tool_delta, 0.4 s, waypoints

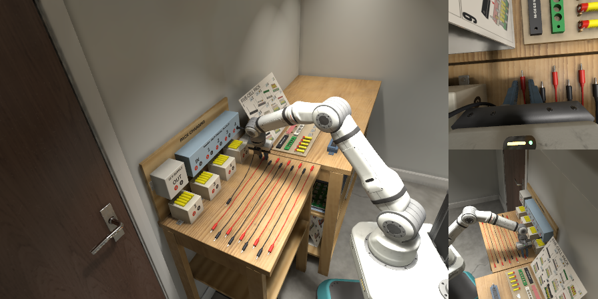R 102 804 1117, 17 94 30, 86 0 -51, 21. Base. Camera 821, -7 55 83, 99 12 0

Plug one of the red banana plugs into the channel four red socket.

R501500503500500500479 B500500500
